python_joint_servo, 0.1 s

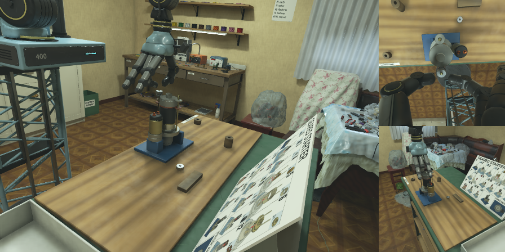R joints -20 20 -6 132 4 28 113, 511 120 240, 0 0 -100, -21 -98 0, 26, tips 0 -26 158, 30 124 158, 0 24 160, -30 121 160. Torso joints 628. Base. Camera 913 -564 426, -35 86 -38, 91 41 10
arm.servo_j([-0.347, 0.349, -0.099, 2.304, 0.076, 0.486, 1.964])
arm.gripper.move(0.026)
arm.move_thumb(0.000, -0.026, 0.158)
arm.move_index(0.030, 0.124, 0.158)
arm.move_middle(0.000, 0.024, 0.160)
arm.move_ring(-0.030, 0.121, 0.160)
torso.move(0.628)
base.move(0.000, 0.000, 0.000)

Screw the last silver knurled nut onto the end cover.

arm.servo_j([-0.251, 0.336, -0.025, 2.272, 0.022, 0.530, 1.663])
arm.gripper.move(0.027)
arm.move_ring(-0.030, 0.126, 0.156)
